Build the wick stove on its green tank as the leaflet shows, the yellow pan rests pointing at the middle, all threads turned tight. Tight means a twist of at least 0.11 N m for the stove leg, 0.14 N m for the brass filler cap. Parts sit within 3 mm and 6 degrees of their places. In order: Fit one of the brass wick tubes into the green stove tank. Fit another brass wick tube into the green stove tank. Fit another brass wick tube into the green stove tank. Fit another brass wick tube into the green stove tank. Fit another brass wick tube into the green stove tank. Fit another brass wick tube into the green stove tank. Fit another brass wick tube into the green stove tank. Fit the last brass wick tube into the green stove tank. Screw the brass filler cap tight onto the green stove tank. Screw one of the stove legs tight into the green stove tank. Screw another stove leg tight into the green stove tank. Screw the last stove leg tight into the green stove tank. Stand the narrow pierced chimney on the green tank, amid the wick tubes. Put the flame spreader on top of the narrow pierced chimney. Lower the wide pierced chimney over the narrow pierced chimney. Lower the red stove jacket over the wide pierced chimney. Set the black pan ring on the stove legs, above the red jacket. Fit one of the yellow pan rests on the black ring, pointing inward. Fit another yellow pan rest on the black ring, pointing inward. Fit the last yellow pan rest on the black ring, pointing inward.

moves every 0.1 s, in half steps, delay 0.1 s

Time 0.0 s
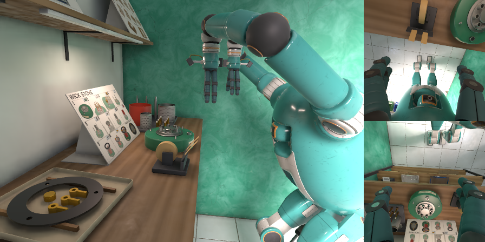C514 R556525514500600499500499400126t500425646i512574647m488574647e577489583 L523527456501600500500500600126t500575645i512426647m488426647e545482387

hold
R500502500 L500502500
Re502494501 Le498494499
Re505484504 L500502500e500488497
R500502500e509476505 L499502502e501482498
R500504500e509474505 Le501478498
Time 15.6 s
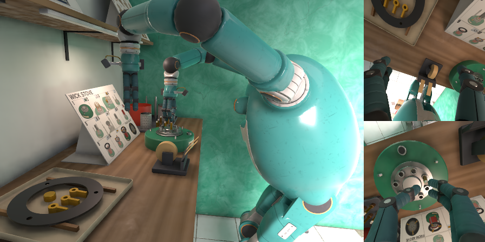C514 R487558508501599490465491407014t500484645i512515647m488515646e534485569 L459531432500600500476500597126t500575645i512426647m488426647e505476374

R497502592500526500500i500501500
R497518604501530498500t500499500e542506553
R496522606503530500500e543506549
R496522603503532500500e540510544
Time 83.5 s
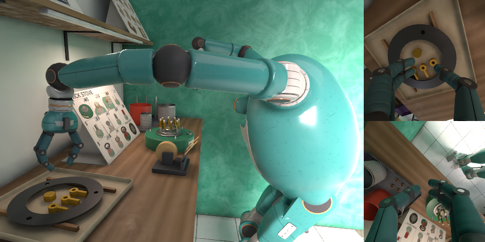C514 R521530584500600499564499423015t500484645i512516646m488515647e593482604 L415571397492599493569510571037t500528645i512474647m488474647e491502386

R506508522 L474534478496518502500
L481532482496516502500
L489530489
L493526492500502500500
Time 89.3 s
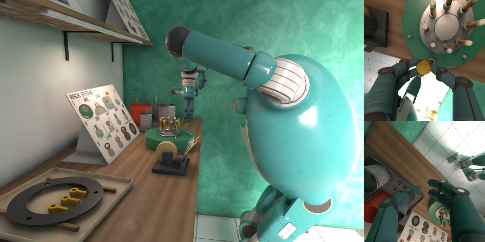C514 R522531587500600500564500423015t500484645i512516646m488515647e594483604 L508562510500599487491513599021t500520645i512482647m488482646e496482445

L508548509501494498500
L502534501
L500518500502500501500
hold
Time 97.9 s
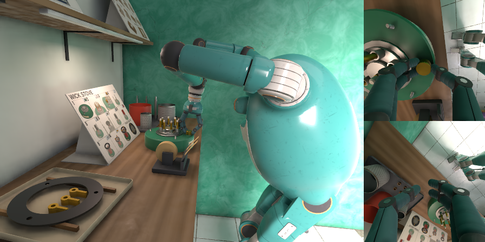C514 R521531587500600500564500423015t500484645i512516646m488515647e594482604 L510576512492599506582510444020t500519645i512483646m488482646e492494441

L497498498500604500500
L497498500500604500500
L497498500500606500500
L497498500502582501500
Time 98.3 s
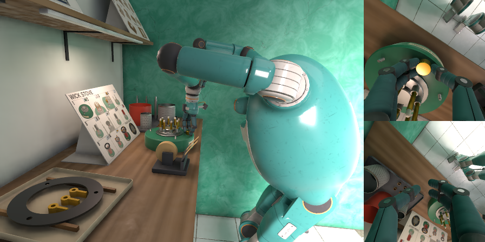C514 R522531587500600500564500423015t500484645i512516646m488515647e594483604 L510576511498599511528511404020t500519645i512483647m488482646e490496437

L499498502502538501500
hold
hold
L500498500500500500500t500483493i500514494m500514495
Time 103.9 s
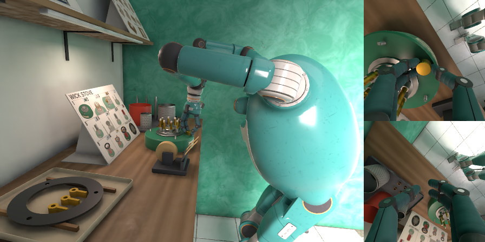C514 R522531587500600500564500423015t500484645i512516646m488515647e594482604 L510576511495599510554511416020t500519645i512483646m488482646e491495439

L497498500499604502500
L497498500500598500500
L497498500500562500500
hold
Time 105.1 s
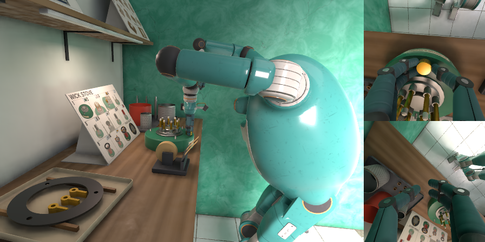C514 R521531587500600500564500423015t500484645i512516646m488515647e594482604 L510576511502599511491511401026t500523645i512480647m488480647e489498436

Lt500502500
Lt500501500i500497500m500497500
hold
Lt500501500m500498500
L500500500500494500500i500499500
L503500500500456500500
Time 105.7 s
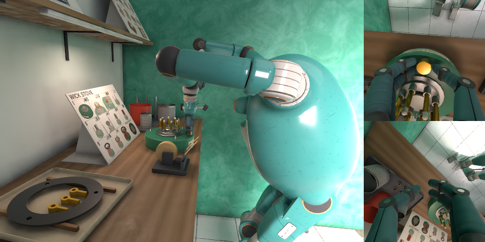C514 R521531587500600500564500423015t500484645i512516646m488515647e594482604 L510576511502599511491511401031t500525645i512476647m488476647e489498436

L503500500500414500500e506482512
L503498502500396500500
L503498502500394500500
L502498501500392500500
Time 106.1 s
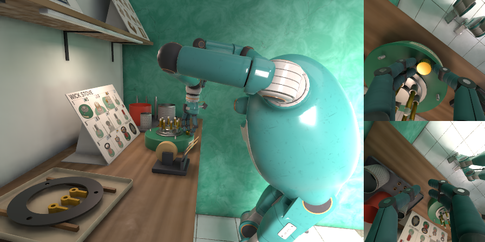C514 R521531587500600500564500423015t500484645i512516646m488515647e594483604 L510576512495599510551511415032t500525645i512476647m488476647e491495438

L502498501500392500500e512484524
L503500502500392500500
L500498503500392500500
L500500503501394498500
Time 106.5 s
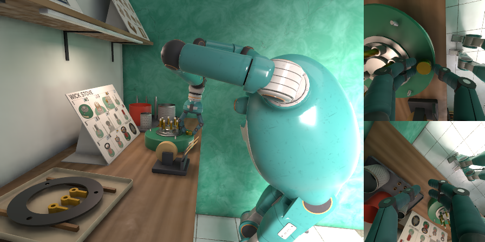C514 R521531587500600500564500423015t500484645i512516646m488515647e594483604 L511576512490599502597511480032t500525645i512476647m488476647e493492444

L500500503500394500500e511492521
L500500503500394500500
L498500503500394500500
L499502502500392500500
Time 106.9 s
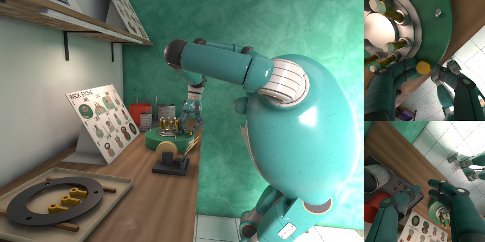C514 R521531587500600500564500423015t500484645i512516646m488515647e594483604 L510576512492599494582511556032t500525645i512476647m488476647e495491449

L499502502500392500500e507494511
L497502500500394500500
L496500502500394500500
L497502500500392500500
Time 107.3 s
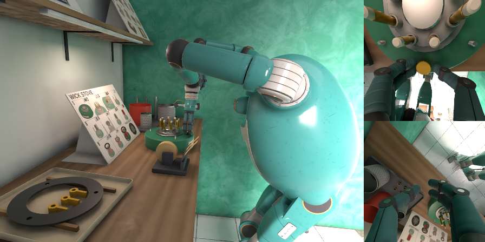C514 R522531587500600500564500423015t500484645i512516646m488515647e594482604 L510576512500599489504511599032t500525645i512476647m488476647e496491451

L497502500500400500500
L498500499500438500500
Lt500501501
hold
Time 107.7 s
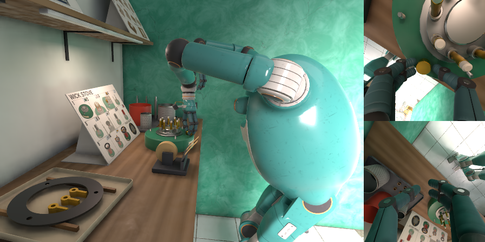C514 R521531587500600500564500423015t500484645i512516646m488515647e594482604 L510576512505599490458512590032t500525645i512476647m488476647e496490450

Lt500497501i500505500m500504500
L500502500t500495500m500505500
Lt500495500i500505500m500505500
Lt500494500i500501500m500505500
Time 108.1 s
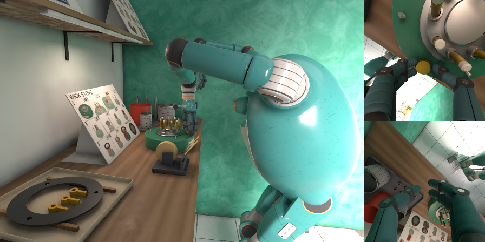C514 R521531587500600500564500423015t500484645i512516646m488515647e594482604 L510576513505599490458511590027t500523646i512479647m488479647e496490450

Lt500494500m500501500
Lt500498499i500502499m500501499
Lt500490496i500509497m500508497
Lt500482491i500516494m500516494
L500502500498508499500t500476488i500521492m500520492
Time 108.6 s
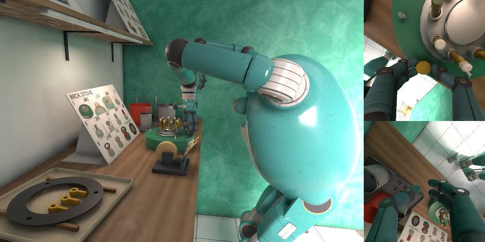C514 R521531587500600500564500423015t500484645i512516646m488515647e594483604 L510576512505599490458511590022t500520645i512480646m488481646e496490450

L500500500500544500500i500519493m500518493
L503500500500584500500t500477490i500519493e504498505
L503500500500602500500
L501500498500606500500
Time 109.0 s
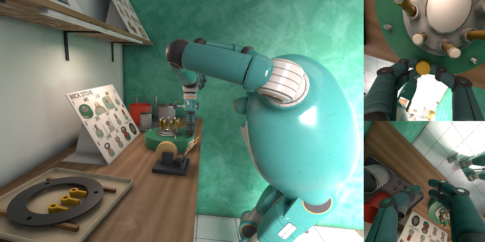C514 R521531587500600500564500423015t500484645i512516646m488515647e594483604 L510576512501599489500511599020t500518645i512481646m488482646e496491451

L501500498500606500500
L501500498500606500500
L501500498502606501500
L500500500502606501500e494496485
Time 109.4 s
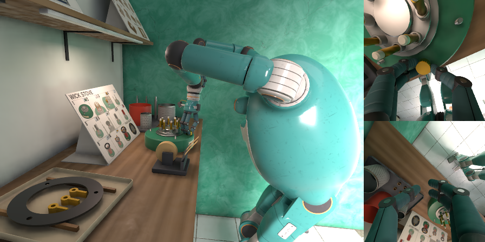C514 R522531587500600500564500423015t500484645i512516646m488515647e594483604 L510576512492599493578511561020t500518645i512481646m488482646e495492449

L498500499500608500500
L498500499500608500500
L498500499500606500500
L497500500500606500500
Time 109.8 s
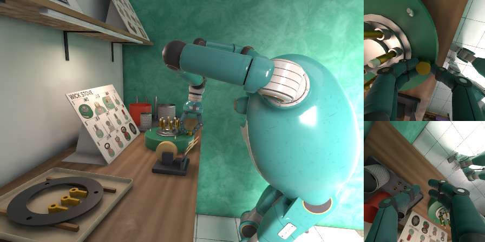C514 R522531587500600500564500423015t500484645i512516646m488515647e594482604 L510576512490599502598510485020t500519645i512481646m488482646e493493445

L497500500500606500500e490504477
L497500500502606501500
L497500500502608501500
L496500502500600500500
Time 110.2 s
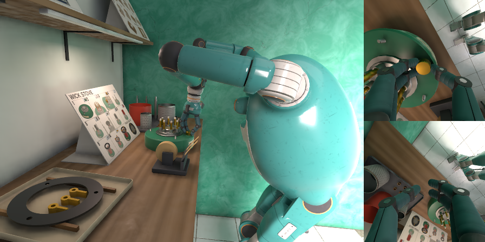C514 R522531587500600500564500423015t500484645i512516646m488515647e594483604 L510576511494599509565511425020t500519645i512481646m488482646e491494440

L498500503500562500500
L499500502502522501500
hold
hold
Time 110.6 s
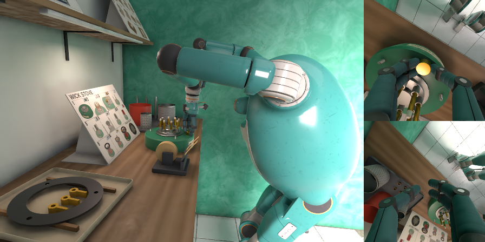C514 R522531587500600500564500423015t500484645i512516646m488515647e594483604 L510576511497599511534511406020t500519645i512482646m488481646e490496438

Lt500488496i500509497m500510497
Lt500501500i500501500m500501500
Lt500502500i500499500m500499500
L499502502500502500500t500503500i500497500m500497500
Lt500503500i500496500m500496500
Lt500505500i500494500m500495500
Lt500506500
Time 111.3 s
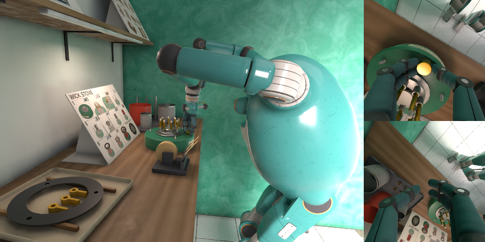C514 R522531587500600500564500423015t500484645i512516646m488515647e594483604 L510576512497599511533511406026t500522645i512479646m488478647e490496438

L498502499t500506501m500497500
Lt500506501i500498500
hold
L501494498t500506501
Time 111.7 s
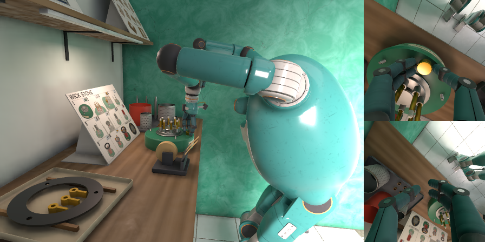C514 R522531587500600500564500423015t500484645i512516646m488515647e594483604 L510576512497599511533511406033t500525645i512475646m488475647e490496438

L501480498t500506502
L499462492500496500500t500501501
L496452476500492500500t500498500e501464476
L492448455498484499500t500497499e498458453
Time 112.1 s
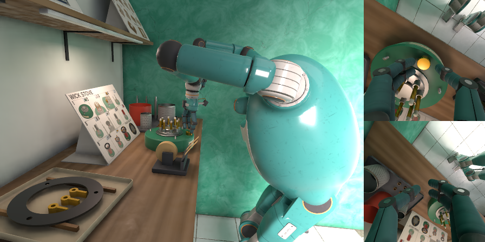C514 R521531587500600500564500423015t500484645i512516646m488515647e594483604 L510571510497599511535511407038t500530646i512475646m488475647e490493436

L487448432498472496500t500497499e496462431
L484452414496464495500e496464411
L481458407496462495500t500499500e501468404
L480460408498462496500e508470405
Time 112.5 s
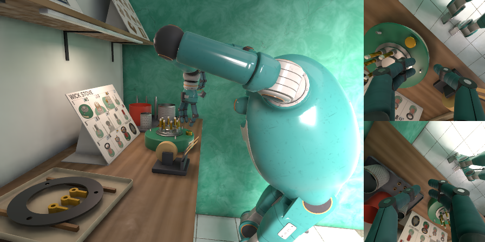C514 R521531587500600500564500423015t500484645i512516646m488515647e594483604 L507560494497600509555509417035t500527645i512475646m488475647e490485422

L479462407496462495500e515472403
L476462408495464496500
L474460409495464496500
L472460409495462496500
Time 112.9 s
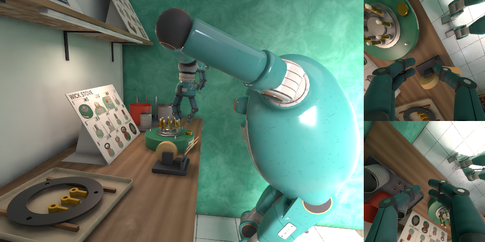C514 R522531587500600500564500423015t500484645i512516646m488515647e594483604 L501550471498600506578505438035t500527645i512475646m488475647e495478395

L469456413497462498500
L468456414497462498500
L465454415495462496500e546486424
L462454415495464496500
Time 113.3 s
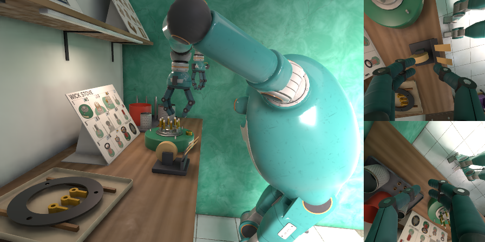C514 R521531587500600500564500423015t500484645i512516646m488515647e594483604 L495541454499600504592503460035t500527645i512475646m488475647e501477380

L462456415496464499500
L462460415496462499500
L461464419496464499500
L467480431496472499500
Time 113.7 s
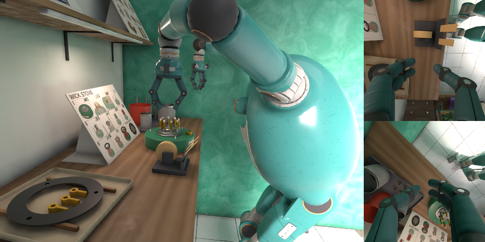C514 R521531587500600500564500423015t500484645i512516646m488515647e594483604 L487532435500600501599500488035t500527645i512475646m488475647e511476366

L478502450498484499500
L486512469
L493508487499498502500
hold
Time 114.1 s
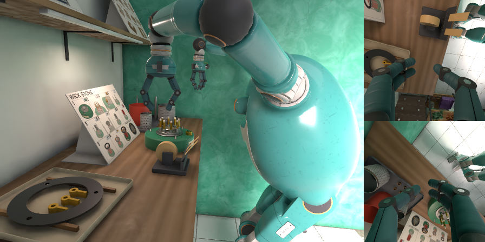C514 R521531587500600500564500423015t500484645i512516646m488515647e594483604 L483532425500600500600500499035t500527645i512475646m488475647e517479359

hold
hold
hold
B500498502
B501494509
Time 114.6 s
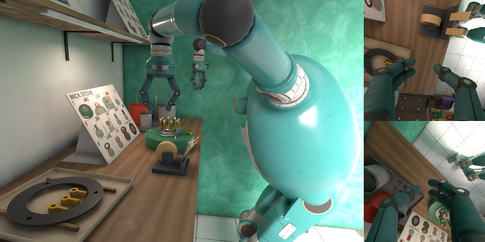C514 R521531587500600500564500423015t500484645i512516646m488515647e594483604 L483532425500600500600500499035t500527645i512475646m488475647e517479359

B504487519
B506481528
B507475536
B508471541
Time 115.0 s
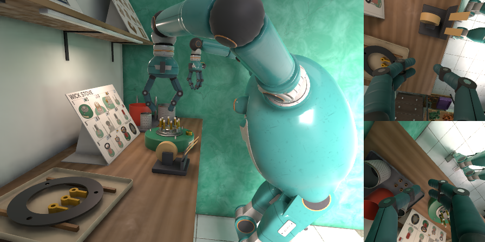C514 R514531588500600500569500428015t500484645i512516646m488515647e583483611 L486532424500600500600500505035t500527645i512475646m488475647e526479361

B509468546
B510467548
B510467548
B510469545
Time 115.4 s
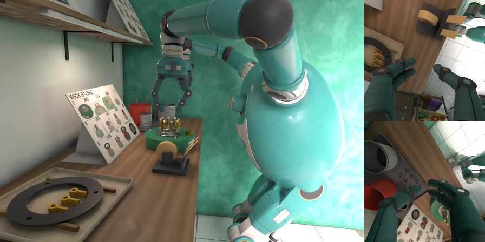C514 R497531590500600500578500438015t500484645i512516646m488515647e562483623 L493532423500600500598500519035t500527645i512475646m488475647e541479366

B509473540
B507477534
B505482527
B503488518
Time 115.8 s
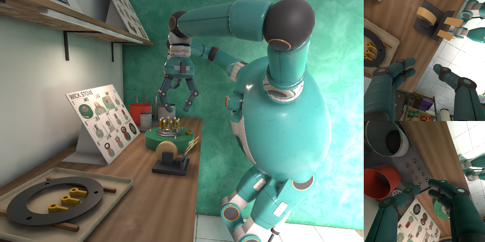C514 R482531589500600500585500448015t500484645i512516646m488515647e545483629 L498532423500600500595500531035t500527645i512475646m488475647e552479372

B501494508
hold
hold
hold
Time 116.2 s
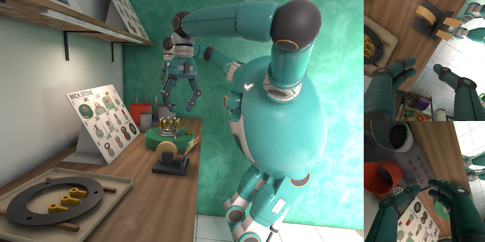C514 R480531588500600500586500450015t500484645i512516646m488515647e543483629 L499532423500600500594500533035t500527645i512475646m488475647e553479373

hold
hold
R495500514t500495500i500505500m500505500
R488502529500502500500
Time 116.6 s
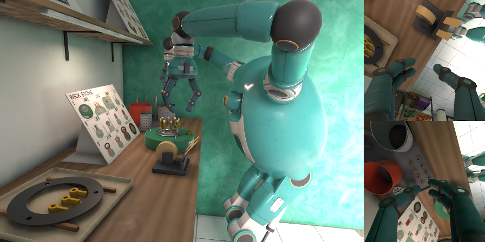C514 R480531589500600500586500450015t500484645i512516646m488516647e543483630 L499532423500600500594500533035t500527645i512475646m488475647e553479373

R483508545500512500500
R477514558500524500500
R472518569500532500500
R468520577500536500500
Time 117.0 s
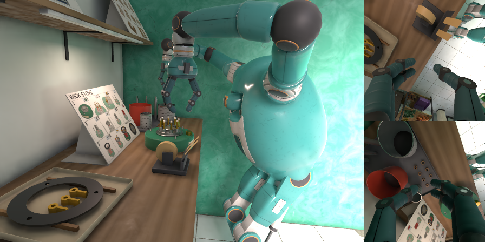C514 R475533600500600500579499439024t500479645i512520646m488520647e544484630 L499532423500600500594500533035t500527645i512475646m488475647e553479373

R466522580500538500500
R466522580500538500500
R466520580500538500500
R464518581500538500500
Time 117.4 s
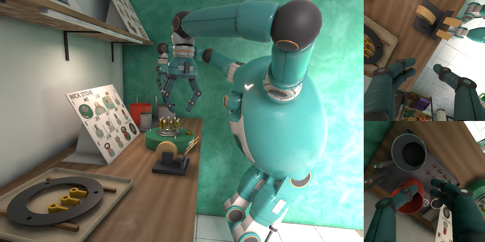C514 R468538617501600498559498419024t500479645i512521646m488520647e541487630 L499532423500600500594500533035t500527645i512475646m488475647e553479373

R464518581500538500500e473504486
R466518580500538500500
R465520577502538501500
R469526572502534501500
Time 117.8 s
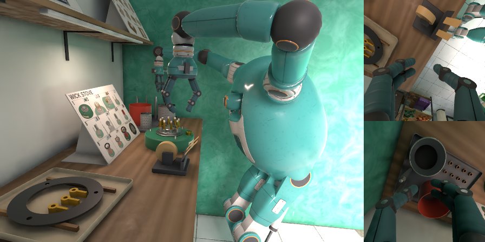C514 R461541633501600497536497407024t500479645i512521646m488520647e535488627 L499532423500600500594500533035t500527645i512475646m488475647e553479373

R477532553502524501500
R485536532500512500500
R493524515
R496508505502502501500
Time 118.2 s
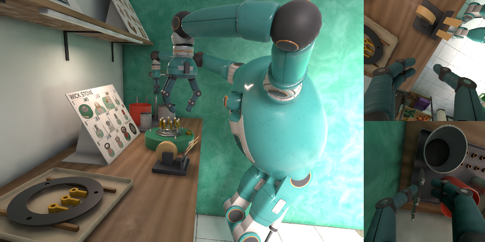C514 R455548645501600497518497402024t500479645i512521646m488520647e526493623 L499532423500600500594500533035t500527645i512475646m488475647e553479373

hold
hold
R500504500501486498500
R499510502501474498500
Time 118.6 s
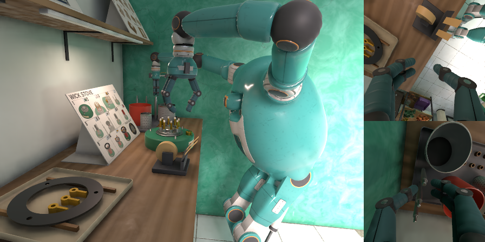C514 R455549646500600497518497402024t500479645i512521646m488520647e526493623 L499532423500600500594500533035t500527645i512475646m488475647e553479373

R499518502500476500500
R500522503500482500500
R502530501
R500536500
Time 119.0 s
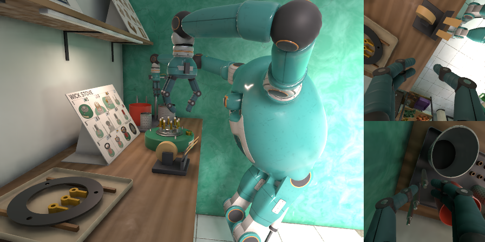C514 R455553646501600498533498406024t500479645i512521646m488520647e525495623 L499532423500600500594500533035t500527645i512475646m488475647e553479373

R500538500
R498536499
R500522500
R500508500
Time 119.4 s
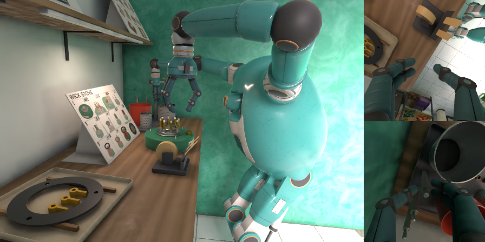C514 R455562646501600498534498406024t500479645i512521646m488520647e526498624 L499532423500600500594500533035t500527645i512475646m488475647e553479373

hold
Rt500504500i500496500m500496500
Rm500495500
Rt500505500i500496500m500495500
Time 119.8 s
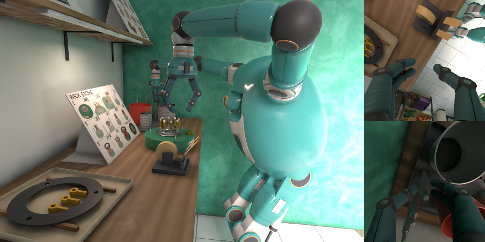C514 R455562646501600498534498406021t500480645i512519646m488519647e526498624 L499532423500600500594500533035t500527645i512475646m488475647e553479373

Rt500505500i500495500m500495500
Rt500504500m500495500
Rt500504500i500495500m500495500
Rt500499500i500495500m500499500
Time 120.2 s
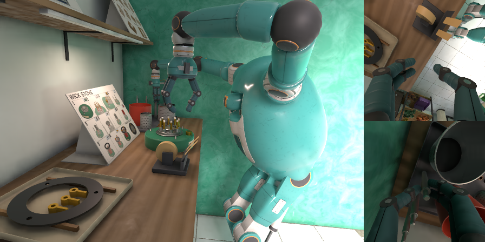C514 R455562646501600498534498406011t500485646i512514647m488513647e526498624 L499532423500600500594500533035t500527645i512475646m488475647e553479373

Ri500495500
Rt500505498i500498499m500496498
Rt500512496i500495498m500491497
R500498500t500514495i500494497m500490497
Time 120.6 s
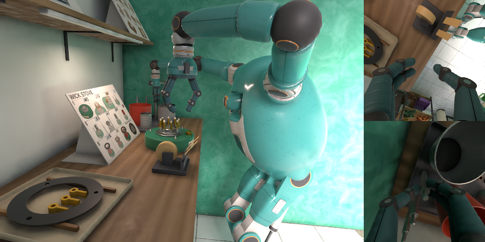C514 R455562646501600498534498406009t500486645i512512647m488512647e526498624 L499532423500600500594500533035t500527645i512475646m488475647e553479373

R500486500m500491497
R500472497i500492496m500490496
R498462486500496500500m500489496e505476496
R496460469500490500500
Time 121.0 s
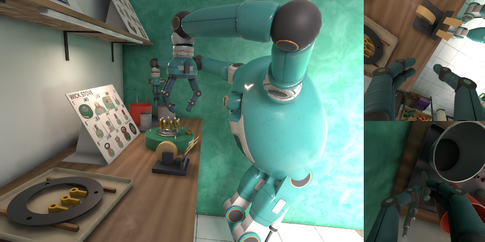C514 R455558646501600498534498406007t500487645i512511646m488512647e526497624 L499532423500600500594500533035t500527645i512475646m488475647e553479373

R497472445500478500500t500512495i500492497
R499488426500468500500t500514494i500490496m500487495
R504496417500462500500t500515493i500489496m500486494
R507500417500462500500
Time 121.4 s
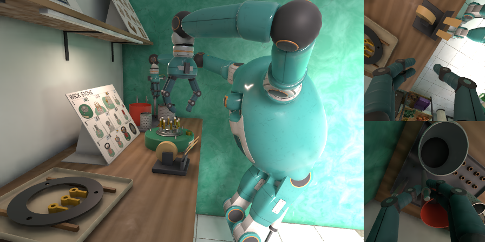C514 R455553632501600499552498414007t500487645i512511646m488512647e528492625 L499532423500600500594500533035t500527645i512475646m488475647e553479373

R511500415500462500500
R516500418498462499500
R523496419498460499500e512486501
R527494420498460499500
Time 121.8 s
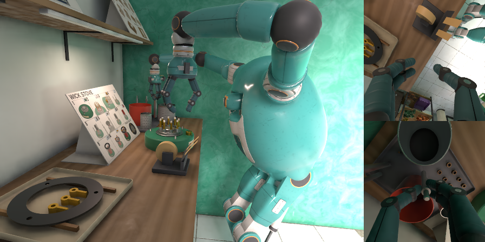C514 R459553612502600500577499436007t500487645i512511646m488512647e532490626 L499532423500600500594500533035t500527645i512475646m488475647e553479373

R530492422498462499500
R532490423498462499500
R533488425500462500500
R536488424500462500500
